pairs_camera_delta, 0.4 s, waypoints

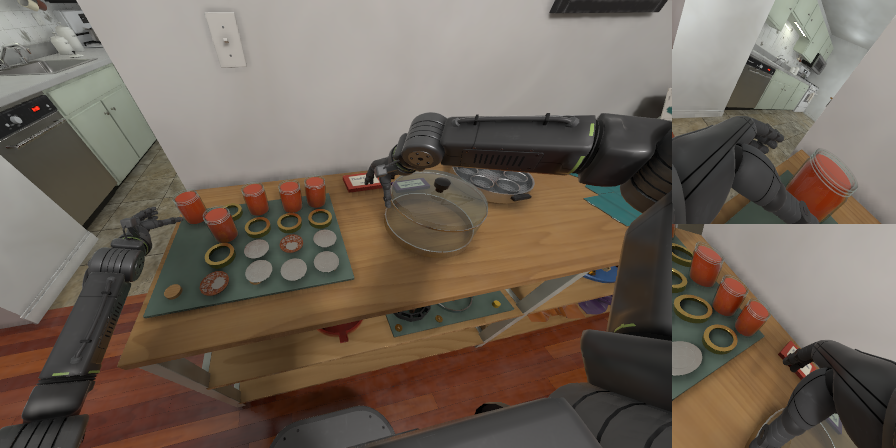R 107 -82 570, 0 69 72, -36 -68 64, 81, tips 12 -10 103, 20 89 104, 5 89 105, -8 34 55, -18 33 50. L -480 -25 631, 34 -42 84, 93 26 -25, 81, tips 12 11 103, 18 -89 104, 3 -90 106, -11 -90 102, -24 -88 86. Base. Head -11 45. Camera 1281, 0 -71 -71

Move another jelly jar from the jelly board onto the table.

R: position x=-83 y=+86 z=-68 rotation rx=-1.2 ry=-10.6 rz=-11.2 thumb thumb_x=+0 thumb_y=+0 thumb_z=+0 index index_x=+0 index_y=+0 index_z=+0 little little_x=+1 little_y=+0 little_z=-1 | L: position x=+0 y=+0 z=+0 rotation rx=-0.1 ry=+0.0 rz=+0.0 thumb thumb_x=+0 thumb_y=+0 thumb_z=+0 index index_x=+0 index_y=+0 index_z=+0 middle middle_x=+0 middle_y=+0 middle_z=+0 little little_x=+0 little_y=+0 little_z=+0 | base forward=+0 left=+0 turn_left=+0.0
